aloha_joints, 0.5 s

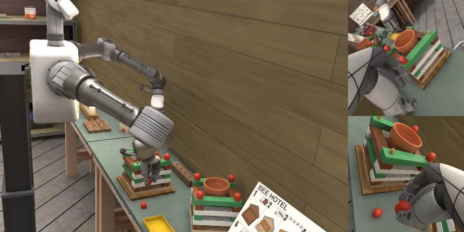R joints 50 73 -85 126 -142 30 -146, 394 -196 147, 1 0 -100, 61 79 1, 18, tips 16 33 134, 25 66 135, 6 67 135, -11 62 131. L joints 64 67 -76 107 117 -54 -66, 545 227 234, 0 0 -100, 26 97 0, 31, tips 15 -27 134, 25 -74 135, 7 -74 136, -12 -74 131. Torso joints 894. Camera -37 -1546 926, 34 88 -33, 94 -34 7
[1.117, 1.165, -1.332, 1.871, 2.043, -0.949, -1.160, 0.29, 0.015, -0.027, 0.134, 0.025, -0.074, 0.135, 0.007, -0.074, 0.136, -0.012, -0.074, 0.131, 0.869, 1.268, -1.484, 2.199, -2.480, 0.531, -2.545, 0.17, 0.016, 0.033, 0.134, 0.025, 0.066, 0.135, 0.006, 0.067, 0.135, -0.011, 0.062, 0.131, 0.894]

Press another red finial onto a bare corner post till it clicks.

[1.117, 1.166, -1.332, 1.873, 2.043, -0.948, -1.159, 0.29, 0.014, -0.027, 0.134, 0.025, -0.074, 0.135, 0.007, -0.074, 0.136, -0.012, -0.074, 0.131, 1.162, 1.098, -1.571, 2.256, -2.205, 0.615, -2.735, 0.02, 0.016, 0.046, 0.130, 0.024, 0.059, 0.133, 0.006, 0.061, 0.133, -0.011, 0.061, 0.131, 0.894]
